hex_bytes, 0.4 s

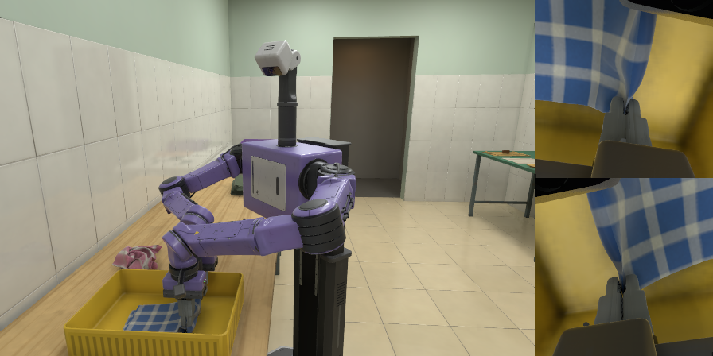R -194 547 880, 0 100 0, -100 0 8, 6. L -203 546 748, 0 100 0, 100 0 -7, 4. Base. Camera 616, 0 24 97, 100 1 0

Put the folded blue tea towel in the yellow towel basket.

7FF7AF8627FD7FF81AF0880C83C862801801825F1F800800800
